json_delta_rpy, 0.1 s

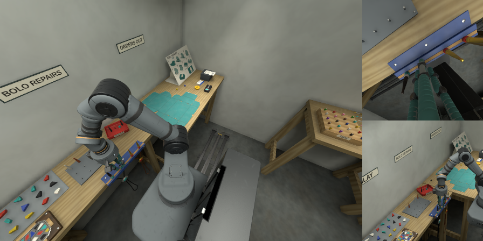R 417 50 902, 0 -1 -100, 18 -98 1, 28. Base. Camera -21 101 1594, 33 -57 -75, -86 -50 0

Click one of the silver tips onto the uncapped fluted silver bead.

{"arm": {"position": {"x": 3.4, "y": 0.2, "z": 11.5}}}
